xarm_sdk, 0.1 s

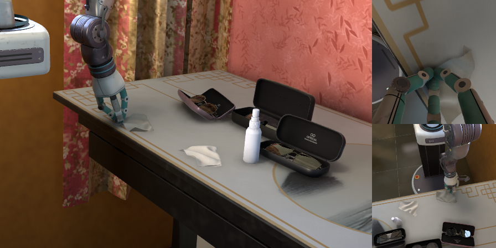R 363 52 15, 37 6 -93, 60 -77 19, 0, tips 0 -8 124, 5 3 125, -6 3 125. Camera -302 -1042 460, 59 74 -34, 80 -60 6
arm.set_servo_cartesian([363.2, 51.7, 15.2, 168.2, -19.1, 41.8])
arm.set_gripper_position(0)
arm.move_thumb(0.0, -7.6, 124.0)
arm.move_index(5.2, 3.0, 124.6)
arm.move_middle(-5.6, 3.2, 124.6)

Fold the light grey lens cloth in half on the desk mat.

arm.set_servo_cartesian([362.1, 51.7, 14.3, 168.2, -19.0, 41.7])
arm.move_thumb(0.0, -0.1, 121.7)
arm.move_index(-3.3, -2.0, 122.8)
arm.move_middle(3.5, -1.8, 122.8)
